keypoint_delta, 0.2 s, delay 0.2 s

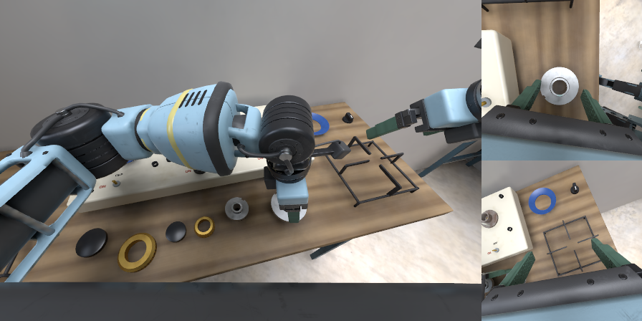R 322 243 264, -4 87 49, 100 0 8, 110. L 113 366 176, 25 97 -1, -6 0 -100, 78. Base. Head 0 52. Camera 419, 0 79 62, 100 0 0

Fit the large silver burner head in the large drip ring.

R500500500 L500529503502500477502500523 E501500
